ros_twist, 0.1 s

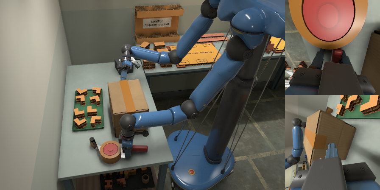R 582 -92 153, 14 88 -46, 50 -47 -73, 0. L 561 331 19, 0 0 -100, -12 -99 0, 47. Base. Camera 567 1056 1048, -7 -75 -66, -100 7 3

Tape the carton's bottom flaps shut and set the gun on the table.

right_twist: {linear: {x: 0.000, y: 0.000, z: 0.000}, angular: {x: 0.00, y: 0.00, z: 0.00}}
right_gripper: {position: 0.000}
left_twist: {linear: {x: -0.011, y: -0.022, z: 0.165}, angular: {x: -0.24, y: -0.10, z: 0.00}}
left_gripper: {position: 0.007}
cmd_vel: {linear: {x: 0.000, y: 0.000}, angular: {z: 0.00}}
